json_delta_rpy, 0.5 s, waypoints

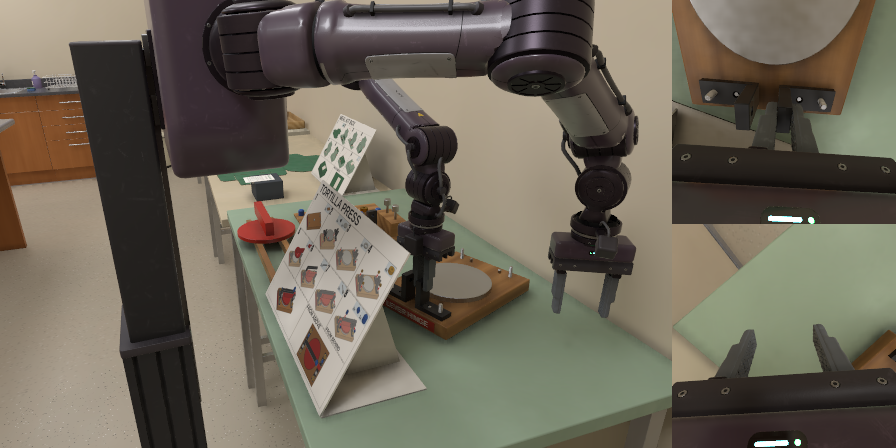R 544 -321 969, 0 0 -100, -84 54 0, 60. L 409 -58 911, 0 0 -100, 32 -95 0, 14. Base. Camera -64 -831 1396, 32 87 -37, 93 -36 -2

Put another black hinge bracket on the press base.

{"right": {"position": {"x": 0.2, "y": -0.2, "z": -0.2}}, "left": {"position": {"x": 0.0, "y": -0.1, "z": -1.7}, "rotation": {"roll": 0.1, "pitch": 0.0, "yaw": 0.0}, "grip": 0.22}, "base": {"forward": -0.2, "left": 0.1, "turn_left": 0.0}}
